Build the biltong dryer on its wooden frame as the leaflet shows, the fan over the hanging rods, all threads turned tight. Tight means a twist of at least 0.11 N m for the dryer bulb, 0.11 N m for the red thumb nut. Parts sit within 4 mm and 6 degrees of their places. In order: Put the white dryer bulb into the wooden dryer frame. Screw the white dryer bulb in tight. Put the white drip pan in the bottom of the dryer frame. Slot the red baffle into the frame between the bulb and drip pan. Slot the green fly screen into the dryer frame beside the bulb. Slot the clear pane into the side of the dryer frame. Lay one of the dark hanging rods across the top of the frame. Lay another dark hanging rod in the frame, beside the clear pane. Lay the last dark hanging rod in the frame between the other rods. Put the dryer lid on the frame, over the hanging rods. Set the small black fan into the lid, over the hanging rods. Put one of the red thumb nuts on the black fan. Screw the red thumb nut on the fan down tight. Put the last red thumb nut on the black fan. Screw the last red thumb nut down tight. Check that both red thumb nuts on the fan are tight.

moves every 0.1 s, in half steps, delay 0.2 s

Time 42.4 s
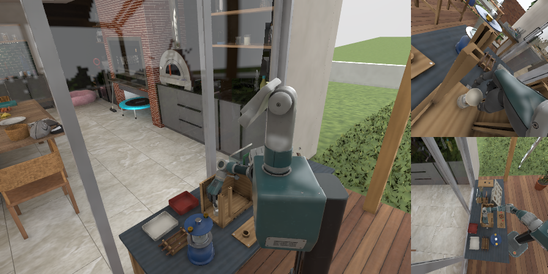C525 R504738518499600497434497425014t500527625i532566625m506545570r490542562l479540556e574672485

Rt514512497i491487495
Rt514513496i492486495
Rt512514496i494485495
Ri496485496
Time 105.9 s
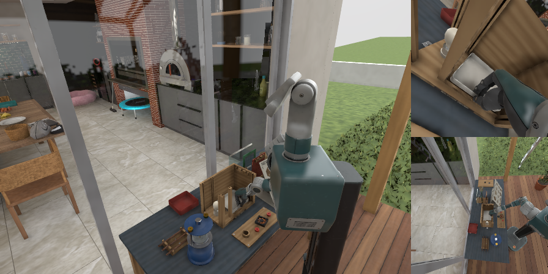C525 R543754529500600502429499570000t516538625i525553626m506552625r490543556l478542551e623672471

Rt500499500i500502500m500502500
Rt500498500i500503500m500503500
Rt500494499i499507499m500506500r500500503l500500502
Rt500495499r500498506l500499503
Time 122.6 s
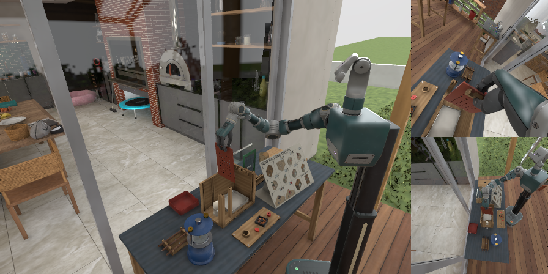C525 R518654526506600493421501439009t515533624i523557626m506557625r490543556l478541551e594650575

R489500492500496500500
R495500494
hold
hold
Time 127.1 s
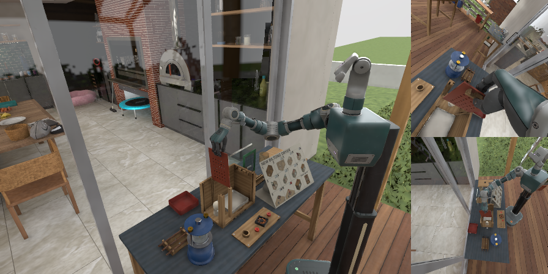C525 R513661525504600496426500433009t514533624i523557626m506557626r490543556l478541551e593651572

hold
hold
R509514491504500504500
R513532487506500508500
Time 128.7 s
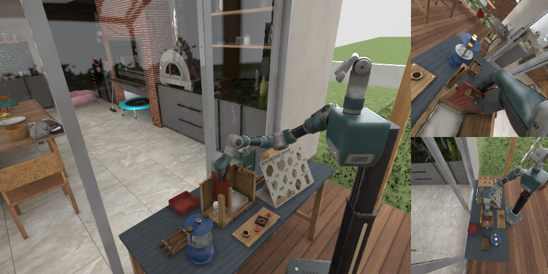C525 R516704522498600502426499433009t514533624i523556626m506557626r490543556l478541551e607669571

R499530498t503520493i499489495
R499524498
R501514497
hold
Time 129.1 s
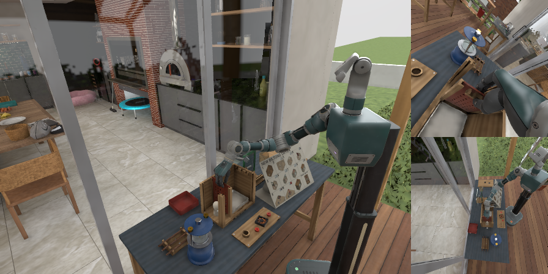C525 R516711522497600502426499433009t515533624i524556625m506557625r490543556l478541551e608671569

R501498497
Ri498490497
Rt502515495i498492498m499493497
Rt501505499i499497499m500498499
Rt500499500i500500499m500501500
Rt500499500i500501499
Rt500499500i500502500m500502500
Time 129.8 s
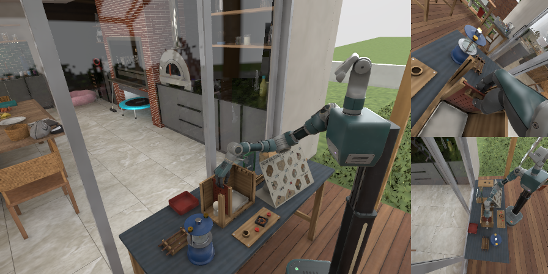C525 R515711522497600502426499433010t515532625i524557626m506557626r490543556l478541551e609671569

Rt500499500i500503500m500503500
Rt500496499i500507500m500507500r500499501l500499501
Rt500491499i500510500m500510500r500498504
Rt500493500i500509500r500499504l501498505
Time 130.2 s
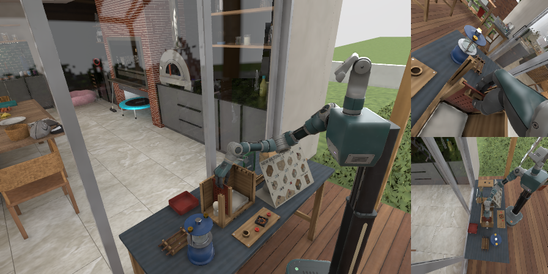C525 R515711522497600502426499433017t515529625i524560625m506561626r490543556l478541551e609671569

Rt500498500r500499507l501499504
hold
Rr500499505l500500502
Rr500500502
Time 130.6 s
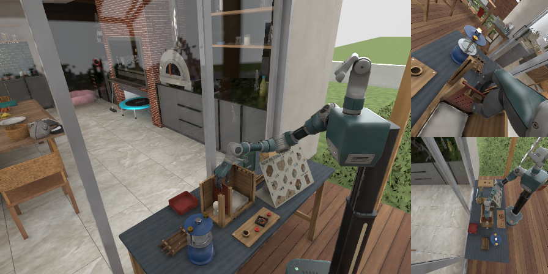C525 R515711522497600502426499433031t515523624i524569625m506569626r490541562l478539555e609671569

Rr500500502l500500502
hold
R502496499l501500502
R502482499
R503468496
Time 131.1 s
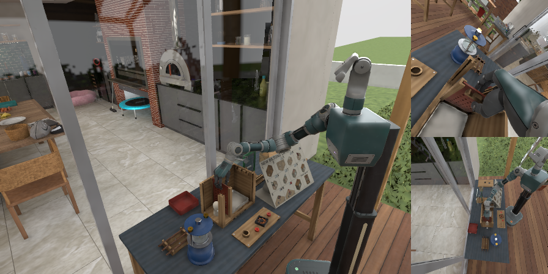C525 R515711522497600502426499433030t515524624i524569625m506569626r490540566l478539558e609671569

R503460496l500500501
R503464496
R504476498
hold
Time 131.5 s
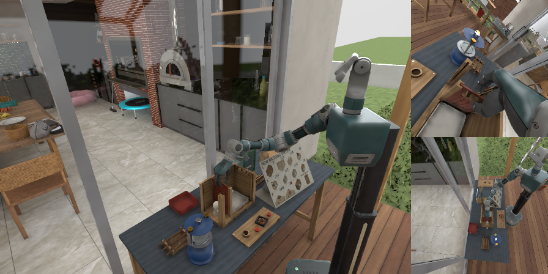C525 R515705522497600502426499433030t515524624i524569625m506569626r490540566l478539559e608670571

hold
hold
Rt500499501i500502501
Rt500491502i499511502m500506501r500499505l501499501
Rt500479502i499521502m500518502r499501525l502497513
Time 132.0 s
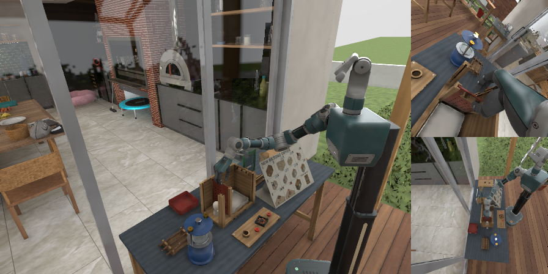C525 R516703522497600502426499433031t515524624i524570625m506569626r490540566l478539559e607669571

Rt500470499i497530499m499529501r497527550l499509538
Rt500473497m498524500r498560548l493541547
Rt500483497i498515497m498520498r499559528l491562529
Rr500535507l494554505
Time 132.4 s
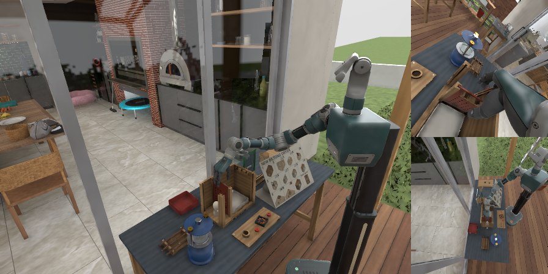C525 R516703522497600502426499433093t515492624i521602626m505598627r487579622l475561607e607669571

Rr500515498l498529493
Rm500502499r500509498l501511495
R504492504500502500500t500505501i500490501m500495499r500498498l501494503
R511482517500506500500t500511501i500485501m500489499r500489500l501493504
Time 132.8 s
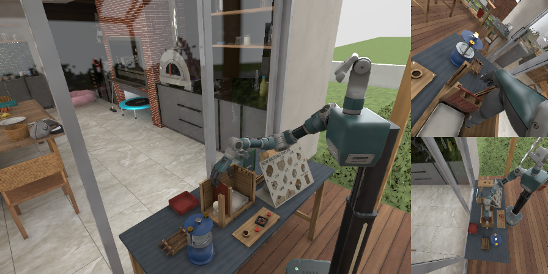C525 R516703522497600502426499433096t515488623i521606624m504606626r488604622l471603603e607669571

R519474537500514500500t500515501i500485501m500488500r500488500l500492504
R528472560499522503500t500513500i500488500m500487500r500488500l500492503
R535472574499528503500t500512500i500487500m500487500r500488500l500489502
R540474583496532502500t500512500i500488500m500488500r500488500l500490501
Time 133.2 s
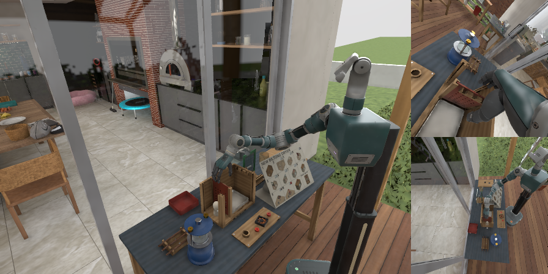C525 R519699529497600502420499440073t515503624i521588625m504593625r488592622l472593608e612669576

R541474585496534502500t500513500i500488500m500488500r500488500l500489500
R541478585499534503500t500511500i500489500m500488500r500488500l500488500
R542480584499534503500t500510500i500495500m500488500r500493500l500494500
R544484583499534503500t500502500i500496500m500495500r500495500l500495500
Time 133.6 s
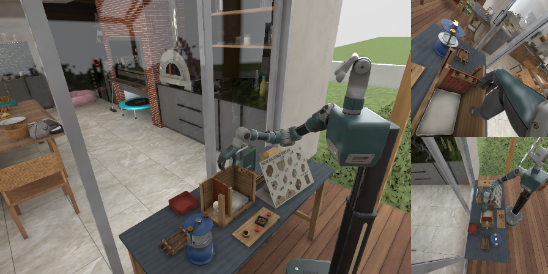C525 R527694549495600501407496463039t515519624i521571625m504575625r488574622l472576609e624668586

R547488584499534503500t500503500m500496500r500497500l500497500
R549492583499532503500t500500499i500499500m499500500
R550498582499532503500t500508498i500496499m500498499
R552502581499532503500t500501500i500499500m500500501
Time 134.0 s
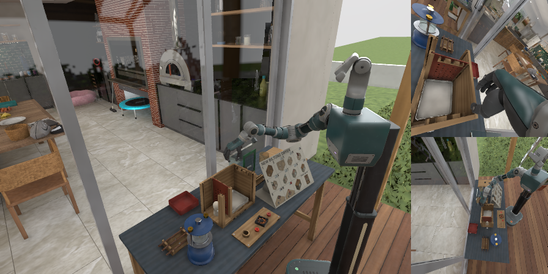C525 R535692565493600501402494483033t515522624i521569625m504570625r488570622l472572609e638666595

R554506580501532502500t500507499i500496499m500498500
R553510578502532504500t500498501i500502500m500499500
R555514578502532504500t500499501e573490512
R556518575500532504500i500503501
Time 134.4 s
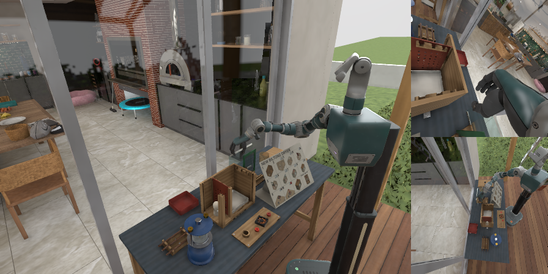C525 R546693582492600503401492506026t515527623i521566625m504569625r488570622l472572609e653662600

R558520574499532503500
R558520574501532502500
R557520572502532504500
R555520569502530504500
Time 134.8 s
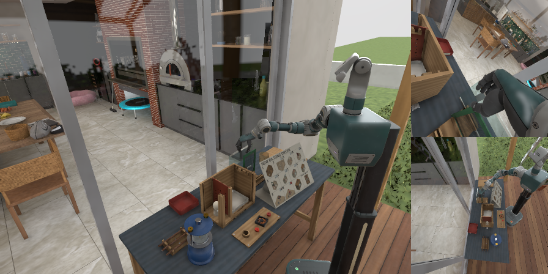C525 R557697598490599505405489529030t515524625i521569626m504569625r488570622l472572609e667661601

R549520561501528502500
R537518546501524502500
R522512527503516501500
R510506511
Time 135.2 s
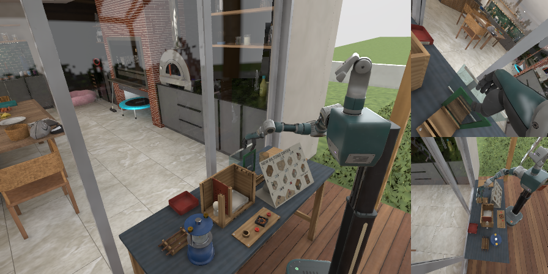C525 R567701611489599507413487547030t515524625i521569626m504569625r488570622l472572609e676663597

R503500501
R501500497500500500500
R501498497
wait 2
R504514498
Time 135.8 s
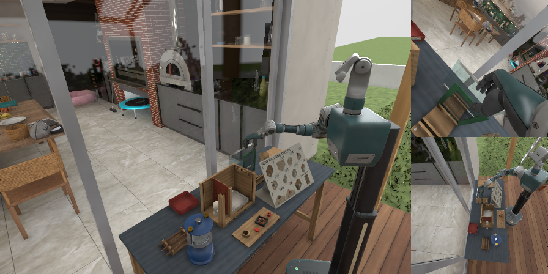C525 R568702613489599508414487550030t515524625i521569626m504569625r488570622l472572609e677664596

R505530502498502501500
R507540501
R504538500498502501500
R502534499
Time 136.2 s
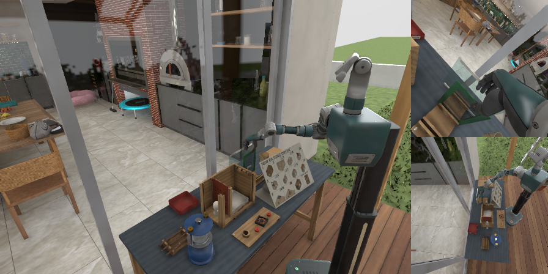C525 R569707614489599507415487551030t515524625i521569626m504569625r488570622l472572609e678666594

R501530497
R501518497
hold
hold
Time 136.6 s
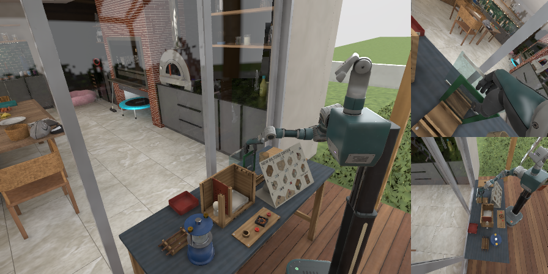C525 R569714614489599507415487551030t515524625i521569626m504569625r488570622l472572609e678669592

Rt500504500i500496500m500498501r500497500l500497500
Rt500506500i500494500m500496501r500495500l500495500
Rt500506500i500494500m500495500r500495500l500495500
Rt500505500i500494500m500494500r500495500l501495500
Rt500505500i500494500m500494500r500495500l501495500
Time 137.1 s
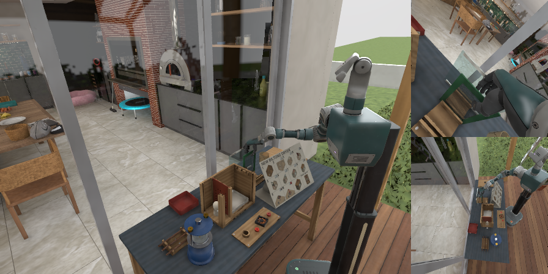C525 R569713614489599507415487551020t515529625i521564626m504565626r488566622l472568609e678669592

Rt500505500i500494500m500495500r500495500l500495500
Rt500505500i500494500m500494500r500495500l500495500
Rt500505500i500494500m500494500r500495500l500495500
Rt500505500i500493500m500494500r500495500l500495500
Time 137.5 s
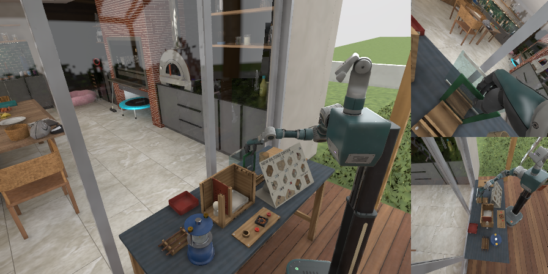C525 R569713614489599507415487551008t515535625i521557626m504559626r488560622l472561609e678669592

Rt500500499i500498499m500494499r500495500l500495500
Rt501515494i499491496m500497498r500492500l500493500
Rt503530486i499484492m501495496
Rt505539478i498478489m501493495
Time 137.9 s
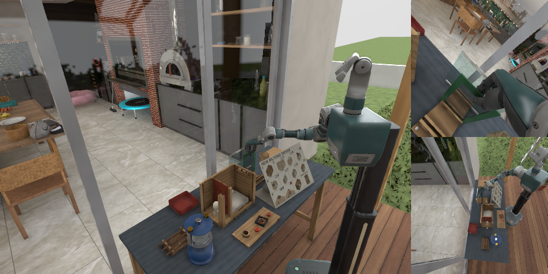C525 R569713614489599507415487551001t515537624i521554626m504551625r488553622l472555609e678669592

Rt504536480i498476488
Rt503534481m500492496l500499500
Ri497475487m500491495
hold
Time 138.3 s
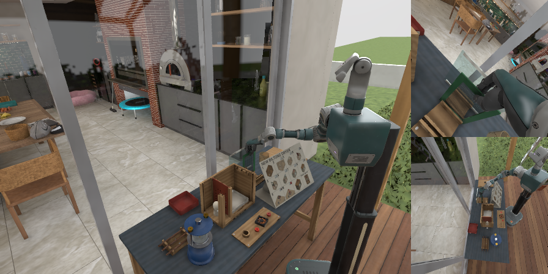C525 R569714614489599507415487551000t516541623i521556626m504552624r488549622l472551609e678669592

R501496497
R503482496
R503466496
R504458498
R502462499
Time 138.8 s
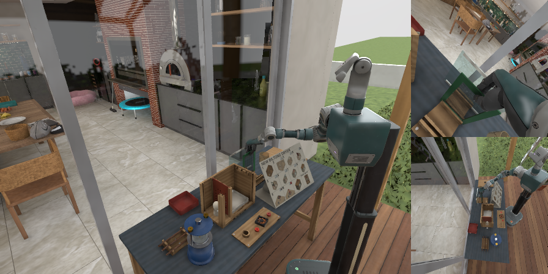C525 R569710614489599507415487551000t516541623i521555626m504552624r488549622l472551609e678668593

R501476497
R501490497r501494497
hold
hold
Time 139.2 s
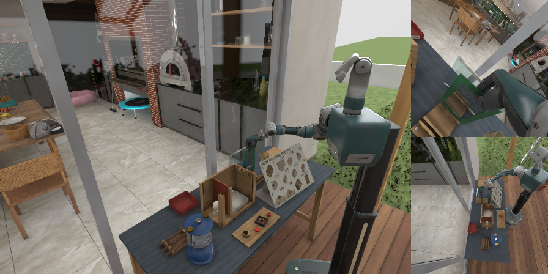C525 R569706614489599507415487551000t516541623i521555626m504552624r488550622l472551609e678666595

hold
R501494497
R501490497
R500482496500498500500
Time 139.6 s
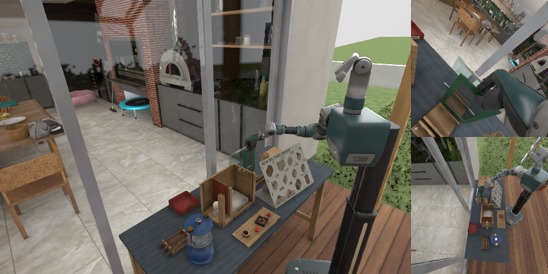C525 R569706614489599507415487551000t516541623i521555626m504552624r488548621l472551609e678666595

R502474495500496500500
R501462493500494500500t502533481
R498450492500494500500e498470523
R496434488500492500500
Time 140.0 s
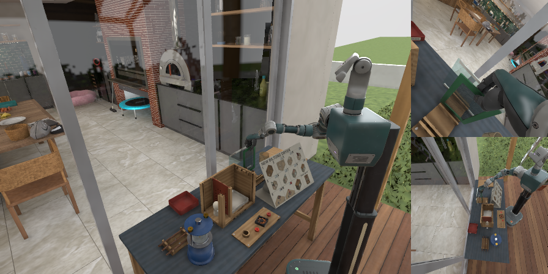C525 R569701613489599506414487549000t516541623i521555626m504552624r488548621l472551609e678664597

R495422485500490500500
R489414479498486501500
R484406472498482501500
R477402464498480501500
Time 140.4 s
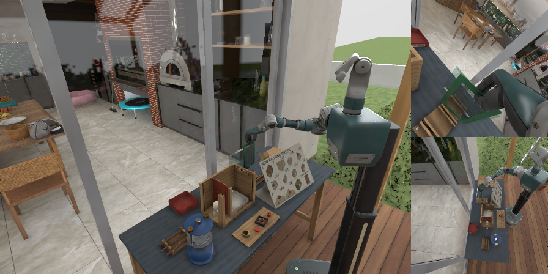C525 R567688612488599506411487544000t516541623i521555626m504552624r488548621l472551609e676656602

R474404457500478500500
R468410449498474501500
R464418442498472501500
R461434441498474501500
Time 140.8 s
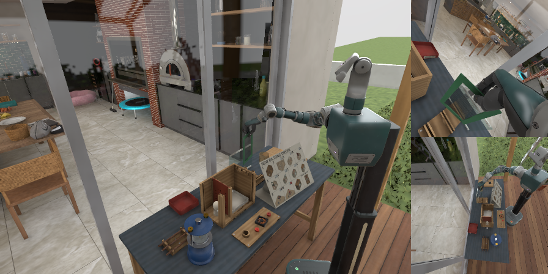C525 R561667603487599502405487528000t516541623i521555626m504552624r488548621l472551609e669645609

R462448443498476501500
R464458446496478502500
R464466446496478502500t502532482i498475487r501495497e451506500
R461472446496478502500e433548487
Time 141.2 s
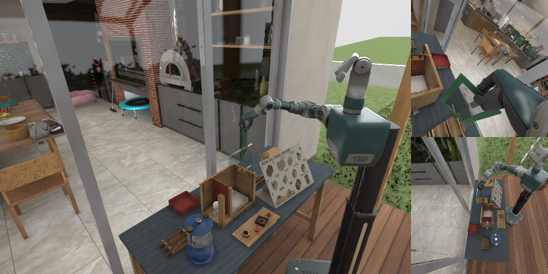C525 R554657593487599499402487513000t516541623i521555626m504552624r488548621l472551609e660630615

R456478439496478502500e422560479
R448476428496474502500
R441478414496468502500
R435482407499464503500
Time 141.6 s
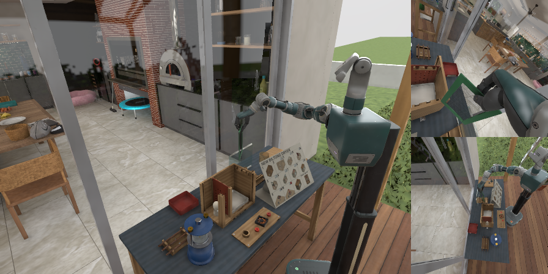C525 R545651582486599495401486498000t516541623i521555626m504552624r488548621l472551609e644640611

R434488405499464503500
R434494405496464502500
R434498405496464500500
R434502405496464502500
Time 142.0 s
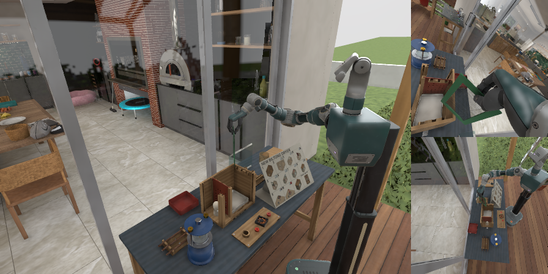C525 R531648563488599490405485473000t516541623i521555626m504552624r488548621l472551609e623646602

R434504405496464502500
R434508405496464502500
R436510409496464502500
R438514413498466501500
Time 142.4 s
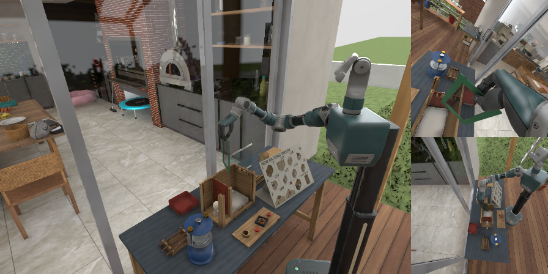C525 R516650541492598484417484447000t516541623i521555626m504552624r488548621l472551609e605647589

R443514419498468501500
R450514427498470501500
R457512437496472502500t501532483i498474487
R467512447498478501500
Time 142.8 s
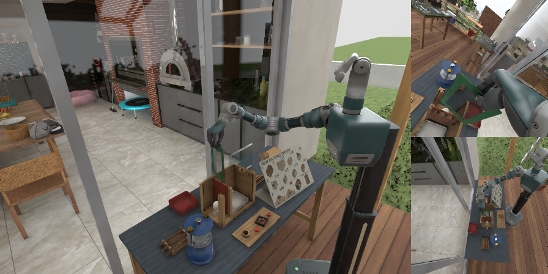C525 R504653525496598480431483429000t516541623i521555626m504552624r488548621l472551609e591644574

R474510457498482501500
R482506469500488500500
R487502479500490500500
R494502488500494500500
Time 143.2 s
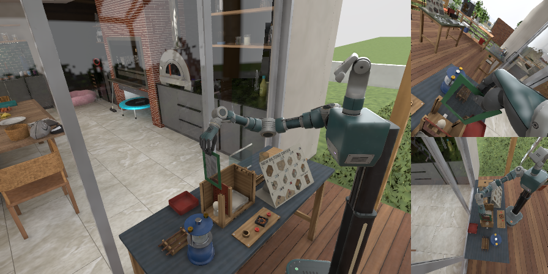C525 R497655516499598479442482421000t516541623i521555626m504551624r488548621l472551609e584641565

R498500492
hold
R503498496
R503498496500500500500
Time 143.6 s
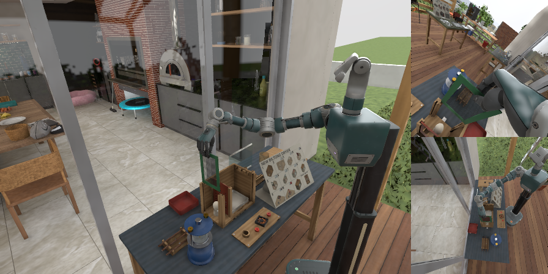C525 R496656514500598479444482419000t516541623i521555626m504551624r488548621l472551609e583640563

hold
hold
R501500497499498498500
R499502498496496497500
R501504497
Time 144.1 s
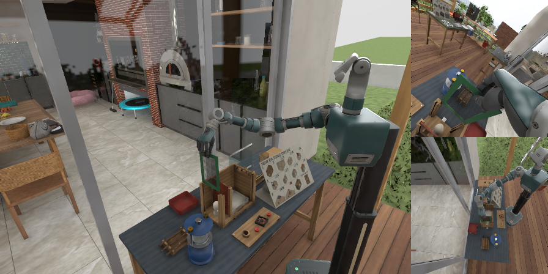C525 R496656514500598478444482419000t516541623i521555626m504551624r488548621l472551609e583639562

R503506496
R503508496
R504510498
R503510496
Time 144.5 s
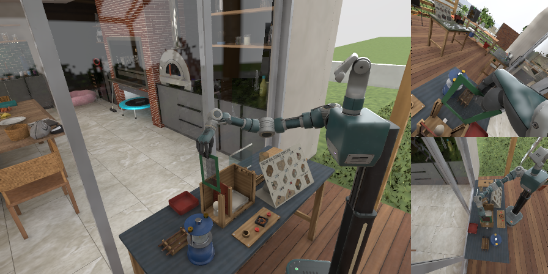C525 R496657514501597477445481418000t516541623i521555626m504551624r488548621l472551609e582640561

R501508497
R500504500
R501504502
R501500502
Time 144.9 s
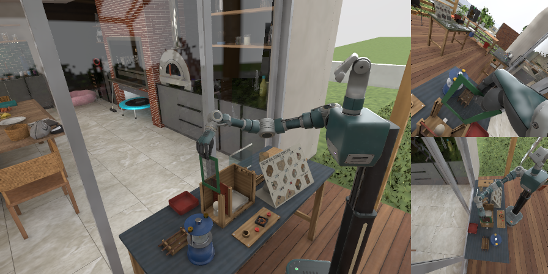C525 R496659514501597477445481418000t516541623i521555626m504551624r488548621l472551609e583640561

R500498500
hold
hold
hold
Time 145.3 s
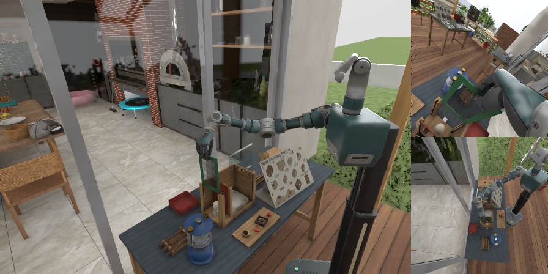C525 R495660515501597477445481418000t516541623i521555626m504551624r488548621l472551609e582640561

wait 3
R505498497503500501500
R505500497
R505504497t500532483i498474486m500492496
R504508498
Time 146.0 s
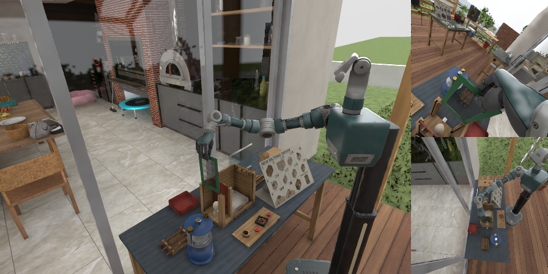C525 R495659515501597478445482418000t516541623i521555626m504551624r488548621l472551609e583640561

R504508498
R504508498
R503506496
R503504496
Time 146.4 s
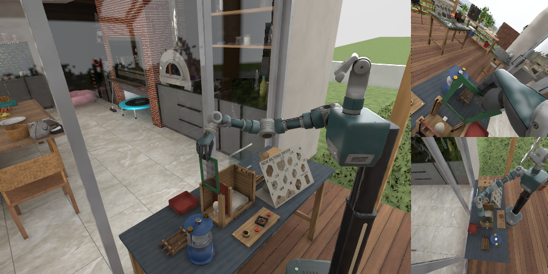C525 R495661515501597478445482418000t515540623i521554626m503551624r488548621l472551609e583641561

hold
hold
hold
R506514490504500503500
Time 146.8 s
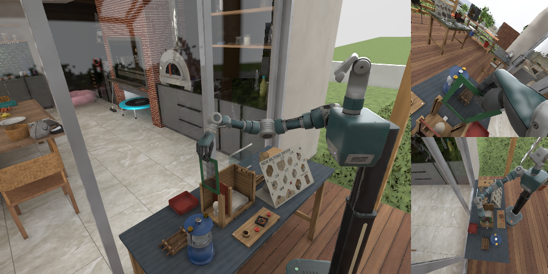C525 R495662515501597478445482418000t515540623i520554626m503551624r488548621l472551609e583641561

R512530483507500505500
R512542480510500506500
R512544483509500504500
R507556487506500504500
R504568491
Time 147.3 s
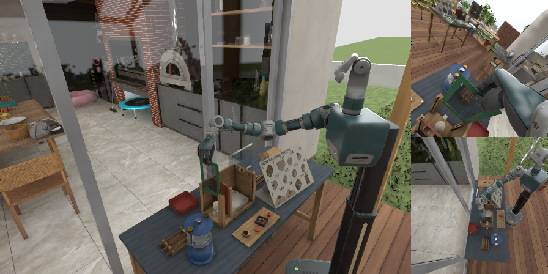C525 R497670512498599483446485417000t515540623i520554626m503551624r488548621l472551609e585646561

R503580496
R503588496
R502592499i498473485
R501590497
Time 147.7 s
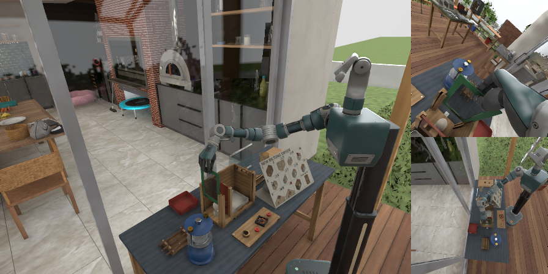C525 R497683511497599484446485417000t515540623i520554626m503551624r488548621l472551609e588653560

R502586499
R503578496
R502560499
R502542499
